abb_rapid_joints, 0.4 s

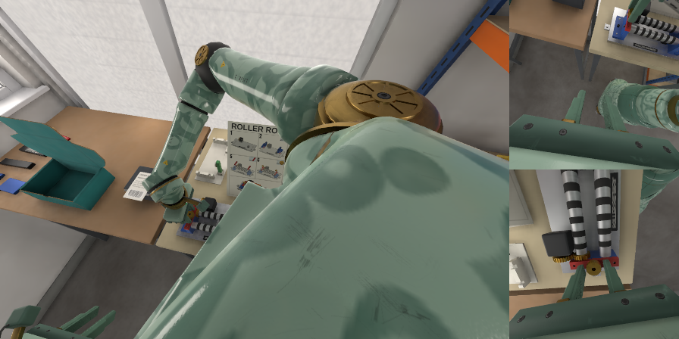R joints 87 26 -131 104 -125 60 -135, 365 -145 84, 2 -1 -100, -44 90 -2, 33. L joints 48 58 -80 124 -139 61 -20, 339 144 154, 16 -45 -88, -94 -33 -1, 32. Torso joints 494. Base. Head -60 55. Camera 62 -62 670, 29 -49 -82, -86 -50 0
T_ROB_R: MoveAbsJ [87.2,25.8,-130.6,104.3,-125.4,59.6,-134.9], vmax, fine, tool0;
T_ROB_R: g_MoveTo 33.4;
T_ROB_L: MoveAbsJ [48.4,57.6,-79.8,124.5,-138.9,61.2,-20.5], vmax, fine, tool0;
T_ROB_L: g_MoveTo 32.0;
Set_torso [493.8];
Set_base [0.0,0.0,0.0];
Set_head [-59.7,55.1];

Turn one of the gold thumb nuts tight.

T_ROB_R: MoveAbsJ [88.0,25.2,-131.6,104.3,-124.5,58.8,-139.7], vmax, fine, tool0;
Set_base [-0.1,0.0,0.0];
